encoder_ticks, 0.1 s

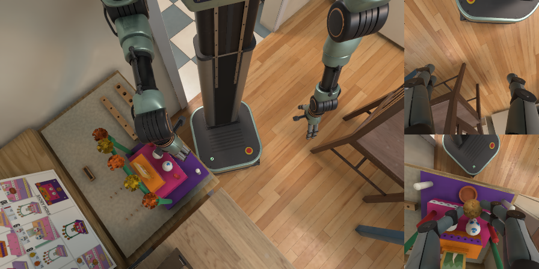R joints -36 3 120 4 -84 -45, 219 -244 905, 0 2 -100, 69 72 2, 28, tips 0 -22 145, 12 22 147, -12 22 146. L joints -7 6 28 -2 -24 2, 144 334 624, -3 12 -99, -100 1 4, 126, tips 0 75 145, 12 -74 147, -12 -74 147. Torso joints 930. Base. Camera 408 -146 1592, -31 0 -95, 21 98 -7
1642,2084,3410,2089,1095,1537,28,0,-22,145,12,22,147,-12,22,146,1974,2120,2367,2025,1780,2069,126,0,75,145,12,-74,147,-12,-74,147,930,0,0,2048

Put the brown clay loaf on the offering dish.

1638,2060,3336,2057,1168,1540,13,0,-17,144,12,17,145,-12,19,146,1974,2119,2367,2024,1780,2069,126,0,75,145,12,-74,147,-12,-74,147,930,0,0,2048
